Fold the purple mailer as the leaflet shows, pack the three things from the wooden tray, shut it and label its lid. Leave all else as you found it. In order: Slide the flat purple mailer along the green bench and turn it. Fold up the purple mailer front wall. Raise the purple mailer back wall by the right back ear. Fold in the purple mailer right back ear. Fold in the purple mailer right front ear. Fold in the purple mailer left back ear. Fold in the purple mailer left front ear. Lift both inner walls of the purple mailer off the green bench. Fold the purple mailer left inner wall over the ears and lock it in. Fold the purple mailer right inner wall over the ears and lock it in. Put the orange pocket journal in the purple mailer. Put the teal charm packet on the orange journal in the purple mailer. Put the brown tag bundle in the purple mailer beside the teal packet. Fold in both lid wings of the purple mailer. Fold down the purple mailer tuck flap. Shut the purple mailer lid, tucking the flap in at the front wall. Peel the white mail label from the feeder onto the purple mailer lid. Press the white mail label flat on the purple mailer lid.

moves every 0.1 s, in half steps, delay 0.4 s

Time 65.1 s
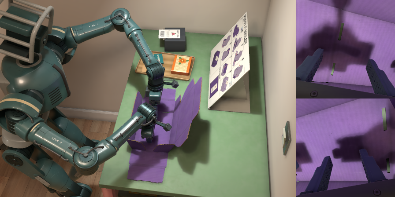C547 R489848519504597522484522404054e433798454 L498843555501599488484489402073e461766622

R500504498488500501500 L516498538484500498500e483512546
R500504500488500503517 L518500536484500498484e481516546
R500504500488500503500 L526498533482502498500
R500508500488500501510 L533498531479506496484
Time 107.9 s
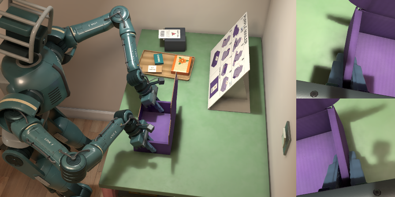C547 R494846500553584491482501402013e425789441 L504845556552585492483501401009e459767627

R504510498498502502495
R504506498498504502495
R504502498
R504498498
hold
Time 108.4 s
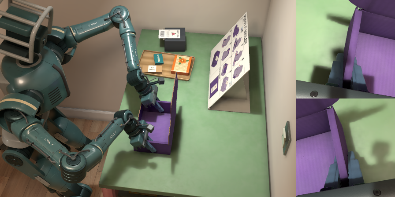C547 R494846499553584491482500402010e425789441 L504845556552585492483501401009e459767627

hold
R502498498
L498500498
hold
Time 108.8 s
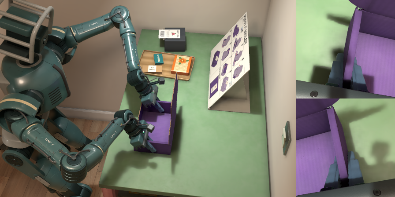C547 R494846499553584490482500402010e425789441 L504845556552585491483500401009e459767627

hold
R504502498500502502508
R504508498
R502516498
R502526498498502502508
R502532496494502503500
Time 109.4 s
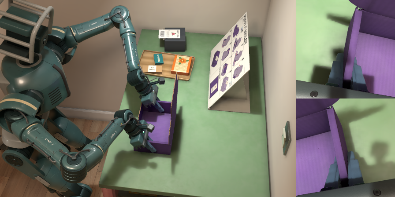C547 R494846499553584490482499402009e425789441 L504845556552585491483501401009e459767627

R499528492488502503508
R499530488483504506500
R498532484477504507500
R498536484477506507508
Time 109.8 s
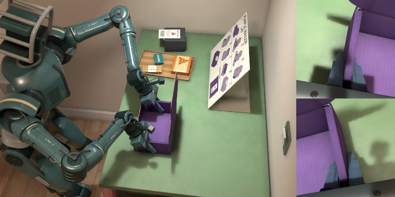C547 R494848499553584489482499402011e425790441 L504845556553585492483501401009e459767627

R496538482478508504508
R496540484482506504508
R496542484486506503508
R498540484488508503508
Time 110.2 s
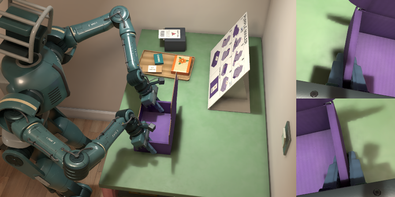C547 R494849498551584483484490402014e427790443 L504845556553585491483500401009e459767627

hold
R499540486490506501508
R499540486490506501513
hold
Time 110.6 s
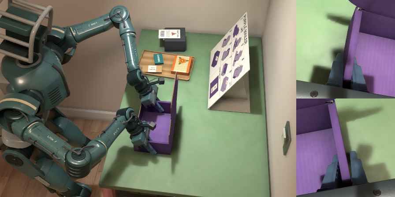C547 R494849498550584479484485402017e429789445 L504845556553585491483500401009e460767627

hold
hold
hold
hold
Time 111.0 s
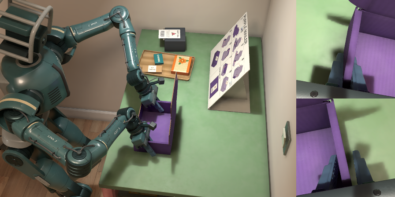C547 R494849497549584477483483403029e429789446 L504845556553585492483501401010e460767627

R501536492
R501532494502504496500e498508498
R502524498506504495500
R502514502513502493500
R505502506521500490500
R504496504517500492500
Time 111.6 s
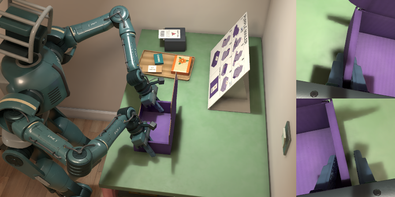C547 R494849497548584476483482403030e429789446 L504845556553585492483501401010e459767627

R502492502511500493500
R502494502508500495500
hold
hold
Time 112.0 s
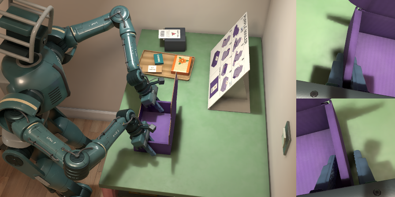C547 R494849499550585486481495402030e427789443 L504845556553585491483501401010e459767627

hold
R494486503500500504500 L500500500500500500519
R484466504501500508500
R474440503504498516500
R468424501504496522500e495454492 L498498500e500500498
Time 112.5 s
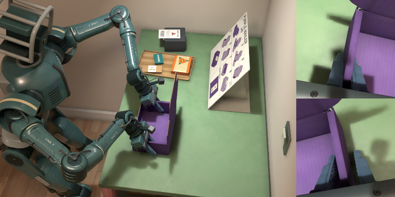C547 R494848499552585490481500402030e425790441 L504845556552585491482500402009e459767627

R471422495502488520500e489454489 L494484501500500504500
R476434486502478516503e480466482 L488466501501500510500
R482450478503472512500 L482444504504500516500
R489464471503468508500 L477430507504502520505
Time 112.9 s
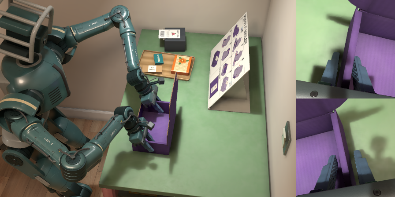C547 R491840499547588491481500402030e425786441 L504845556552585491482500402028e459766627

R493470471503466506500 L481432514506506519500
R493472471501466506500 L489446525508510519513
R493472471501466506500 L498462540510516519500
R493470471503464506503 L506474552510522519506
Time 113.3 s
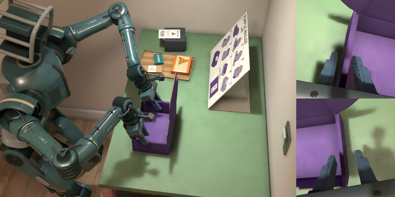C547 R485826497536593499496500400033e421778437 L501838557546588492482501402028e458762629

R491470469503464506500 L510480557512528517500e485498532
R491472469501466506500 L514486557512532515500
R491472469501466506500 L515492551511532511500
R493472469501466506500 L515498547509532509500
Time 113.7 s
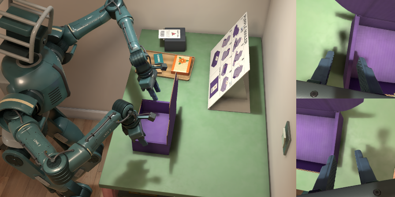C547 R484819490530595509521502402033e415777432 L498825562532594494474503403042e454758634

R491472469501466506500 L515500543509534507500
R491472469501466506503e496490498 L516502540507536507503
R491472469501466506500e498488500 L516502538507536507500
R491472471503466506500e500488502 L516502538507534505500
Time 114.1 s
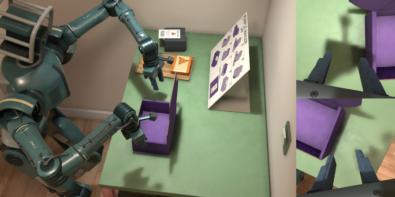C547 R482813483521596518546506412036e411777429 L501822574520598496453506412048e452759640

R491480477502474504500 L516502538507534505500
R494488485500484502500 L514502539507534507500
R499494492498492502500 L516502538507534507500
L516502538507536505500
